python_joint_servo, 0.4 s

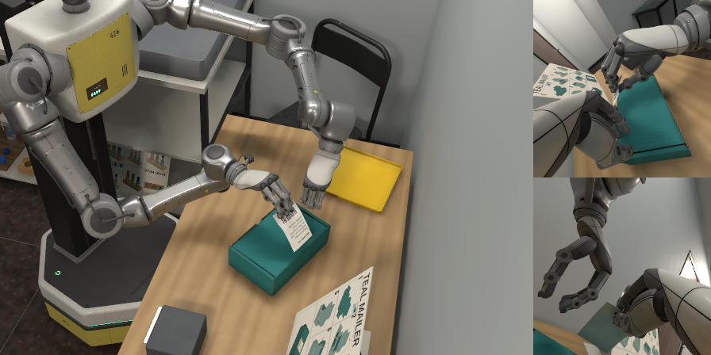R joints 33 8 -53 86 -59 -69 83, 702 20 945, 81 -11 -57, 57 -7 82, 0, tips 18 47 133, 24 59 134, 7 59 135, -12 56 130. L joints 69 43 -63 81 97 -61 -32, 722 121 917, -2 6 -100, -22 97 6, 17, tips 16 -34 134, 25 -67 135, 6 -67 135, -11 -67 131. Torso joints 718. Base. Camera 1197 -904 2137, -36 60 -72, 83 56 5
right.servo_j([0.575, 0.137, -0.926, 1.505, -1.024, -1.206, 1.447])
right.gripper.move(0.000)
right.move_thumb(0.018, 0.047, 0.133)
right.move_index(0.024, 0.059, 0.134)
right.move_middle(0.007, 0.059, 0.135)
right.move_ring(-0.012, 0.056, 0.130)
left.servo_j([1.204, 0.757, -1.097, 1.421, 1.686, -1.073, -0.562])
left.gripper.move(0.017)
left.move_thumb(0.016, -0.034, 0.134)
left.move_index(0.025, -0.067, 0.135)
left.move_middle(0.006, -0.067, 0.135)
left.move_ring(-0.011, -0.067, 0.131)
torso.move(0.718)
base.move(0.000, 0.000, 0.000)

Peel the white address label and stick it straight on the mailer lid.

right.servo_j([0.577, 0.134, -0.925, 1.501, -1.022, -1.200, 1.448])
right.move_thumb(0.015, 0.057, 0.129)
right.move_index(0.023, 0.051, 0.131)
right.move_middle(0.007, 0.055, 0.133)
left.servo_j([1.204, 0.757, -1.097, 1.420, 1.687, -1.073, -0.563])
left.move_thumb(0.015, -0.034, 0.134)
left.move_middle(0.006, -0.068, 0.135)
